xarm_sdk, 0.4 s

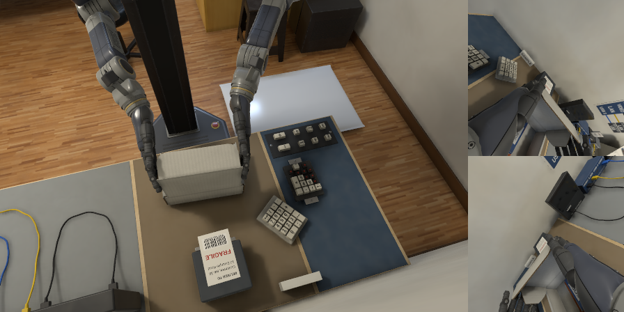R 475 7 203, 52 84 -15, 74 -53 -41, 30, tips 56 104 74, 27 144 96, 5 154 101, -17 148 94, -41 125 81. L 481 79 203, 36 -92 -15, -82 -39 42, 30, tips 56 -104 74, 27 -144 96, 5 -154 101, -17 -149 93, -41 -126 80. Base. Camera 812 35 768, -45 13 -88, 26 97 2
right.set_servo_cartesian([475.0, 7.1, 202.6, -110.0, -64.0, -13.8])
right.set_gripper_position(266)
right.move_thumb(55.7, 104.1, 74.2)
right.move_index(27.3, 144.0, 96.3)
right.move_middle(5.1, 154.2, 101.0)
right.move_ring(-16.9, 148.0, 94.0)
right.move_little(-40.7, 125.0, 81.0)
left.set_servo_cartesian([481.4, 78.7, 202.6, 109.7, -63.4, 3.6])
left.set_gripper_position(268)
left.move_thumb(55.6, -103.8, 74.2)
left.move_index(27.5, -144.1, 96.0)
left.move_middle(5.3, -154.1, 100.6)
left.move_ring(-16.8, -148.8, 92.8)
left.move_little(-40.8, -125.8, 79.5)
base.move(0.0, 0.0, 0.0)

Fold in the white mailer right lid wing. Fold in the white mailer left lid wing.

right.set_servo_cartesian([446.8, 14.4, 187.3, -107.9, -63.4, -14.6])
right.set_gripper_position(251)
right.move_thumb(55.6, 103.6, 74.3)
right.move_index(26.8, 142.5, 98.0)
right.move_middle(3.4, 151.8, 103.7)
right.move_ring(-19.2, 140.8, 102.0)
right.move_little(-40.4, 122.8, 84.5)
left.set_servo_cartesian([451.5, 76.3, 187.8, 107.5, -63.0, 4.5])
left.set_gripper_position(244)
left.move_thumb(56.0, -103.3, 74.9)
left.move_index(27.0, -142.5, 97.7)
left.move_middle(4.0, -150.7, 105.1)
left.move_ring(-18.5, -141.3, 101.5)
left.move_little(-40.7, -123.1, 84.1)
